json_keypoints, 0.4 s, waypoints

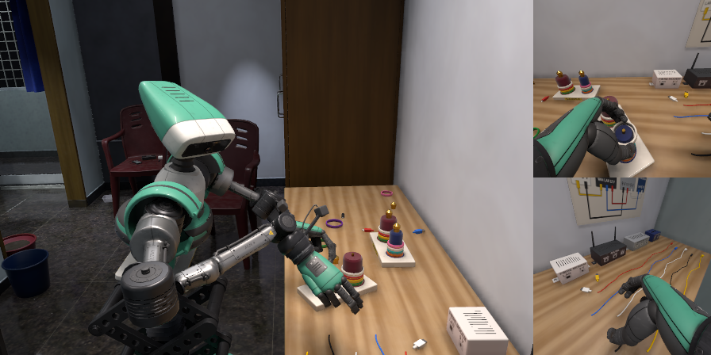R 518 -324 143, 44 24 -87, 48 -88 0, 65, tips 14 7 124, 24 86 126, 7 87 125, -10 40 66, -21 39 59. L 477 -118 116, 26 -49 -83, -93 -36 -8, 43, tips 17 -18 125, 24 -72 125, 7 -79 126, -10 -42 58, -21 -40 53. Base. Camera 394 -1178 742, -5 94 -33, 100 4 -4
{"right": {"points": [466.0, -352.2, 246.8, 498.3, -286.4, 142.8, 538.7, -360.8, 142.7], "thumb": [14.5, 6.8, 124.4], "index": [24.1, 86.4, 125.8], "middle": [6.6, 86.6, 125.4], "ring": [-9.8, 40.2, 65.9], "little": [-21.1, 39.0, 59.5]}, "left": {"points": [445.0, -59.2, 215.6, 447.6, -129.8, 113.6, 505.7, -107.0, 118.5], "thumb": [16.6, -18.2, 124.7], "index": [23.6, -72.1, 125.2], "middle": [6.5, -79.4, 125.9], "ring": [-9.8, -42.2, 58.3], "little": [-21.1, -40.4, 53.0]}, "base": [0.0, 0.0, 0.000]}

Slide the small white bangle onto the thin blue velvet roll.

{"right": {"points": [466.1, -352.1, 246.9, 498.3, -286.2, 142.9, 538.8, -360.7, 142.8], "thumb": [14.6, 6.7, 125.0], "index": [24.1, 86.5, 125.8], "middle": [6.6, 86.5, 125.4], "ring": [-9.9, 40.1, 65.0], "little": [-20.8, 38.9, 59.6]}, "left": {"points": [445.5, -58.8, 176.4, 454.2, -127.1, 75.1, 500.6, -108.8, 79.0], "thumb": [15.5, -21.5, 124.6], "index": [23.6, -73.1, 125.2], "middle": [6.6, -74.5, 124.9], "ring": [-10.3, -41.7, 58.8], "little": [-21.3, -40.3, 53.9]}, "base": [0.0, -0.1, 0.000]}
